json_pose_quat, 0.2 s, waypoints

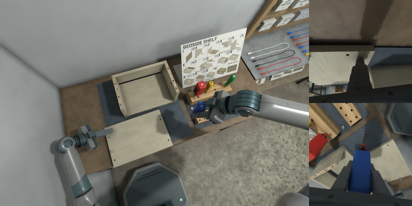R 450 -339 1108, 30 33 -90, -73 69 1, 42. L 539 115 891, 18 -68 -71, 97 26 0, 0. Base. Camera 301 -80 1810, 33 -11 -94, -32 -95 0
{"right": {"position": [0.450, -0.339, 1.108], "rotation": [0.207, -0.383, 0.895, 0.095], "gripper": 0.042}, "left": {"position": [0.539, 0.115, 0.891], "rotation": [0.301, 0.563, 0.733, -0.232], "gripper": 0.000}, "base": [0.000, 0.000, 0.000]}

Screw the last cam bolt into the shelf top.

{"right": {"position": [0.443, -0.259, 1.098], "rotation": [0.197, -0.495, 0.837, 0.127], "gripper": 0.032}, "left": {"position": [0.538, 0.115, 0.886], "rotation": [0.298, 0.564, 0.735, -0.232]}}
